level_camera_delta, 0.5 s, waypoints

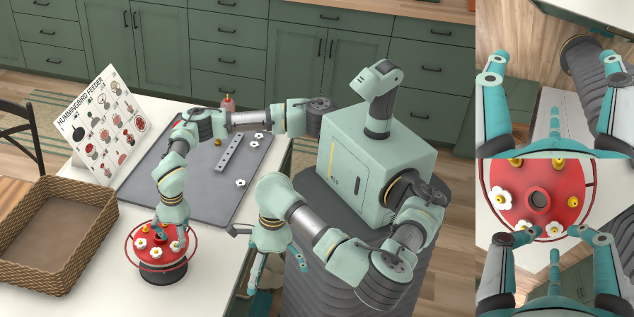R -165 1188 1120, 0 100 3, 100 0 -5, 46, tips 0 -31 147, 27 16 147, -27 15 147. L 86 1038 885, 0 100 0, -47 0 88, 142, tips 0 82 147, 71 -41 147, -71 -41 147. Base. Camera 1362, 1 63 78, 100 -1 0

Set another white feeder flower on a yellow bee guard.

R499500499500500500501t500500500i500500500m500500500 L499500499 B527530410
